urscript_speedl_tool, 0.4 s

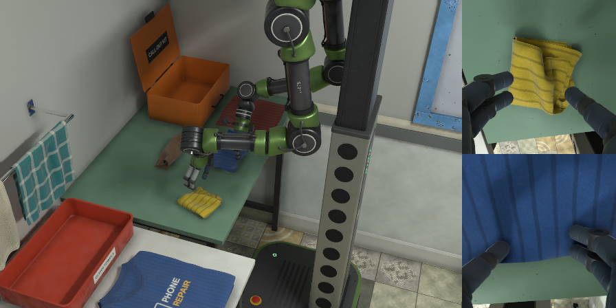R 53 1383 1849, 0 100 1, 34 -1 94, 64, tips 0 -41 145, 12 40 146, -12 40 146. L -101 1298 1556, -14 99 5, 57 4 82, 54, tips 0 36 145, 12 -35 147, -12 -35 146. Base. Camera 1401, 1 60 80, 100 -1 0

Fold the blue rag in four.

speedl(in_tool([-0.002, 0.000, 0.001, -0.01, 0.00, 0.00]), a=5) # right
rq_move(151) # right
set_thumb([0.000, 0.020, -0.003]) # right
set_index([0.000, -0.015, 0.000]) # right
set_middle([0.000, -0.013, 0.000]) # right
speedl(in_tool([0.000, 0.000, 0.000, 0.00, 0.00, 0.00]), a=5) # left
rq_move(145) # left
set_thumb([0.000, 0.000, 0.000]) # left
set_index([0.000, 0.000, 0.000]) # left
set_middle([0.000, 0.000, 0.000]) # left
set_base([0.000, 0.000, 0.000])
